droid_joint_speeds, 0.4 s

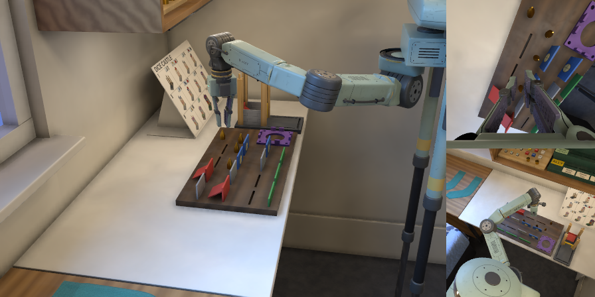R joints -56 101 80 90 79 99 29, 758 90 150, 0 -1 -100, -91 -42 0, 14. Torso joints 618. Base. Camera 410 1566 770, 21 -88 -43, -98 -22 -3

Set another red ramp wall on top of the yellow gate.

[-0.21, -0.16, 0.10, -0.25, 0.20, -0.07, 1.19, 0.88, 0.000, 0.000, 0.000, 0.000]
